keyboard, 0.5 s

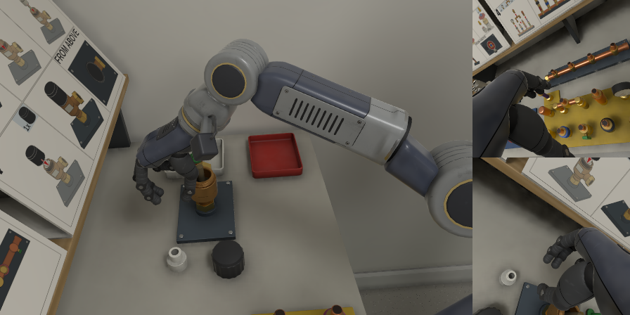R -127 438 432, 0 100 0, -99 0 11, 30, tips 15 24 124, 24 69 125, 7 69 125, -10 41 63, -22 40 57. L 128 328 106, 0 100 0, 94 0 35, 96, tips 15 12 123, 21 -106 124, 4 -106 125, -13 -107 122, -28 -104 102. Base. Camera 591, -4 65 76, 100 6 0

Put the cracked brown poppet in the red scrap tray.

R> d30 r4 w83 ring 0 -1 1 little 0 0 1
